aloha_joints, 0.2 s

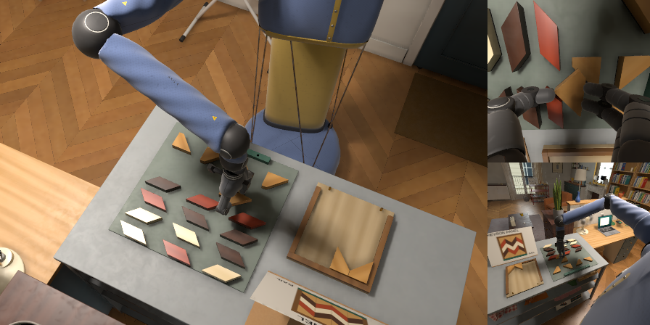R joints 93 36 -111 108 -71 -4 0, 703 -171 68, 0 0 -100, -94 33 0, 44, tips 0 -34 159, 15 33 161, -15 33 160. Torso joints 803. Camera 1303 -52 1411, -48 -7 -88, -18 98 2
[1.622, 0.631, -1.935, 1.886, -1.246, -0.071, 0.003, 0.29, 0.000, -0.034, 0.159, 0.015, 0.033, 0.161, -0.015, 0.033, 0.160, 0.803]

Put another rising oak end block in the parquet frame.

[1.598, 0.525, -1.928, 1.801, -1.229, -0.066, -0.129, 0.19, 0.000, -0.027, 0.157, 0.015, 0.028, 0.159, -0.015, 0.027, 0.158, 0.818]
